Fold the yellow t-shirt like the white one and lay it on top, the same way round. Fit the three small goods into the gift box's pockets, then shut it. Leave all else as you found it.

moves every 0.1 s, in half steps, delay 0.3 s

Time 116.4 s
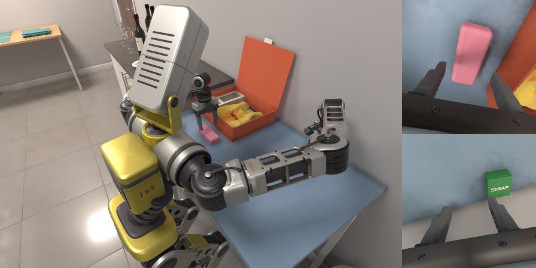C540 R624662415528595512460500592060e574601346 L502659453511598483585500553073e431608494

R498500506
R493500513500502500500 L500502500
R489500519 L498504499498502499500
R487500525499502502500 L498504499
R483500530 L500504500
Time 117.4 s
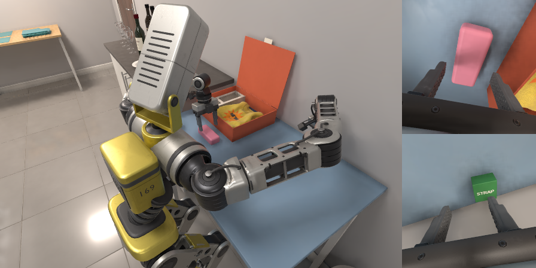C540 R619662423527596511462500593060e572602354 L502660453511598482585500552073e430609494

R493504513 L500510500
R497506508 L500510500
R501508503 L500512500
R500510500 L500512500500500500497
R500514500 L500514500
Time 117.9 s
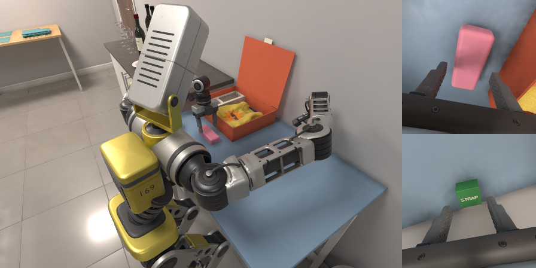C540 R617663428526596510464500593057e570603359 L502663453511598482586500552070e430610494

R502516501500502500500 L500514500
R502518501 L500516500
R502518501 L500516500
R500518500 L500514500
R500516500 L500510500
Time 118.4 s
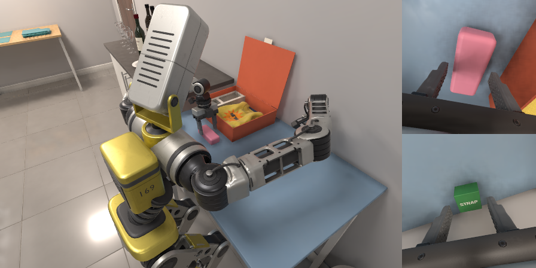C540 R617666429526596510464500593057e570605360 L502667453511598482586500552067e430611494

R502510501 L500508500
R502506501 L500506500
R500504500
hold
hold
